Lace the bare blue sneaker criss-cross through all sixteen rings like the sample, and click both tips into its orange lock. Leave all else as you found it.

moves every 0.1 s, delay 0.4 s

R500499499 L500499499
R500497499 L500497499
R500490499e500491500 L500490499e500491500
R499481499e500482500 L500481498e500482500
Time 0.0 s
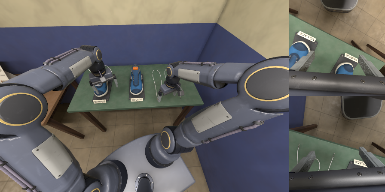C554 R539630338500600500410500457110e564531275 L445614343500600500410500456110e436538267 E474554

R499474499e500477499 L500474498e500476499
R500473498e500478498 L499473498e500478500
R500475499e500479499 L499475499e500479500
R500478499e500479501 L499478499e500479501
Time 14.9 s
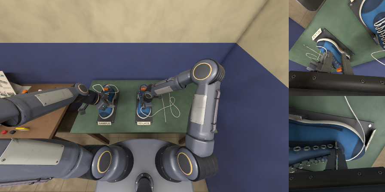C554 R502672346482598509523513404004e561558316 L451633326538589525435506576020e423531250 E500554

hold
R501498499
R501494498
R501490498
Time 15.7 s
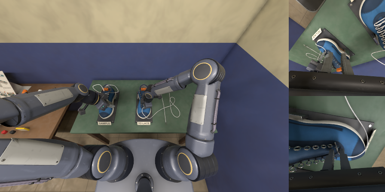C554 R502671346482598510523514404013e561557314 L451633326538589525435507576020e423531250 E500554

R520505501512513506500
R518504500511512506500
R510501499506507504500e478488487
hold
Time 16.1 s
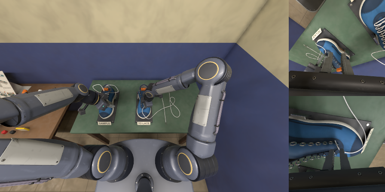C554 R504667345481597515518519403013e562552310 L451633326538589525435507576020e423531250 E500554

R502500500
hold
R500501500
R499505504500498500500
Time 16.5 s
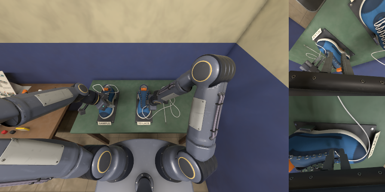C554 R510669346477593529503531405013e553546304 L451633326538589525435507576020e423531250 E500554

R498509507500496500500
R498510506
R498508503
R498505501
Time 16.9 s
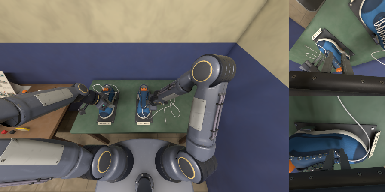C554 R510669346477593529503531405013e553547305 L451633326538589525435506576020e423531250 E500554

hold
R499501499
hold
hold
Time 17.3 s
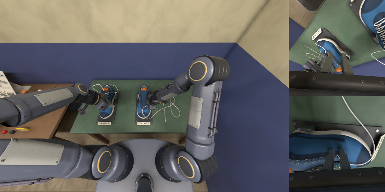C554 R509673349476593528507531405013e552550308 L451633326538589525435506576020e423531250 E500554

R499501499500500500487
hold
hold
hold
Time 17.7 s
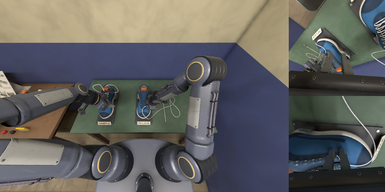C554 R509673349476593529506531405013e551550308 L451633326538589525435506576020e423531250 E500554

hold
hold
hold
hold
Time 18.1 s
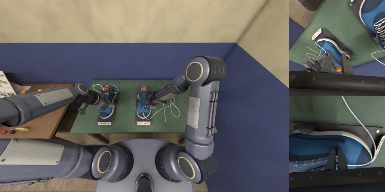C554 R509674348477593528507531405003e551550308 L451633326538589525435506576020e423531250 E500554

R510497501 L519506497496493503500
R521495501500501500500 L538513494493487506500
R532488499499501498500 L550517493491484507500
R535480494498502497500 L551517493490483508500e520497537
R538473491497502496500 L552517493489481508500e534496543
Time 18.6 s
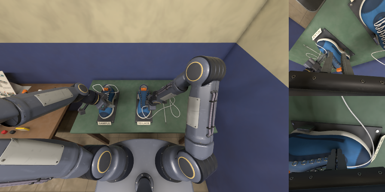C554 R510673348477593528507531405003e553550309 L453634326536590525432507573020e423531251 E500554

R534474490497502496500 L545515493491483507500
R520484493498501497500 L526508496
L507502498
L498499499500499499500
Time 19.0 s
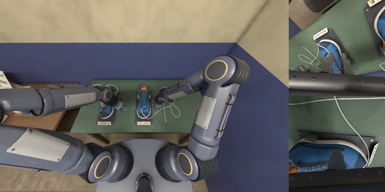C554 R524666347481594527506528404000e570547302 L473641323520596518416507554020e431530265 E500554

hold
hold
R484500496502495496513 L487495501
R467501493503489492500 L473491503
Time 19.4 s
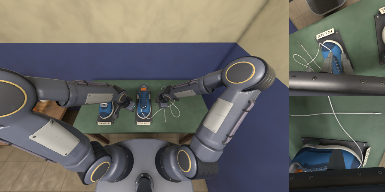C554 R529662345484595525505526404000e575545298 L480643322515598515412507546020e437530270 E500554

R458503493504487490500 L463488505499501499500
R461504495503489491500 L464488505
R465505495503491493500 L466488505499501499500
R466506496503491494500 L469489504
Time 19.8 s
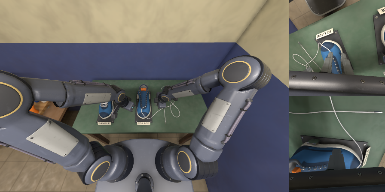C554 R522663344487596526514528405000e568545300 L474641323516598515412507546020e433530267 E500554

R470510498502494496500 L480493502
R476512501501497498500
R487509502
hold
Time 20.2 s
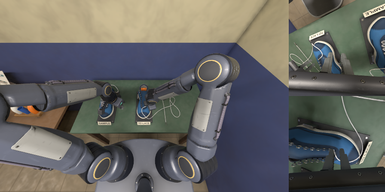C554 R507665342494596528531529409013e552546304 L460637325518597514413509548020e427531261 E500554

hold
hold
hold
hold
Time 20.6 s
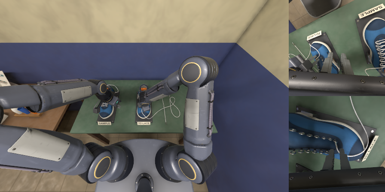C554 R500669343495596529534529410013e545549307 L459636326517598514413509548020e427531260 E500554

hold
L501499500
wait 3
R500506500501505500500
R500513502501509500500
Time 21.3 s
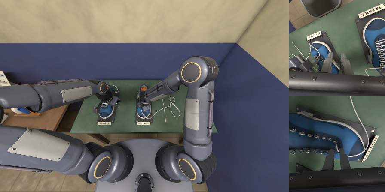C554 R500669343495596529534529410013e545549307 L459636326517598514413509548020e427531260 E500554

R500513502
R501509502
R501505502
R500502501
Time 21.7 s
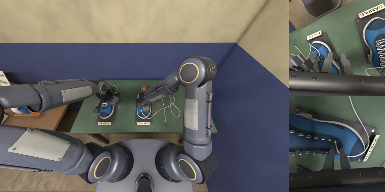C554 R500671344496595530528530409013e542550308 L459636326517598514412509548020e427531260 E500554

R500501501
hold
hold
R500501501501501500487
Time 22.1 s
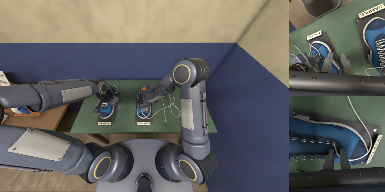C554 R500674345497595530526530408013e540552309 L459636326517598514413509548020e427531260 E500554

hold
hold
hold
hold
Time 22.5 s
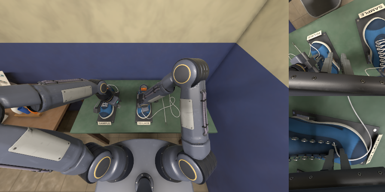C554 R500674345497595530526530408014e540552309 L459636326517598514412509548020e427531261 E500554

hold
L501499498
hold
hold
